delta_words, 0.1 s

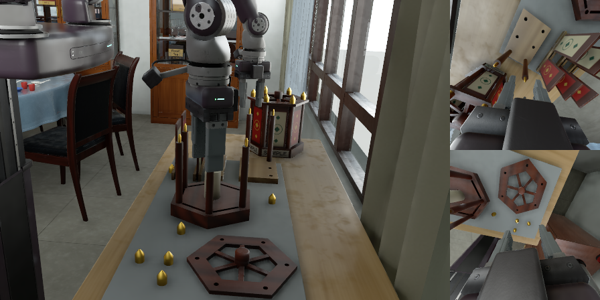R -19 236 649, 1 100 0, 37 0 -93, 58. L 88 265 1213, 0 100 0, -96 0 -28, 40. Base. Camera 471, 1 32 95, 100 -4 0

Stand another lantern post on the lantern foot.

R right 0 L down 28 tipaway 1 B500500500
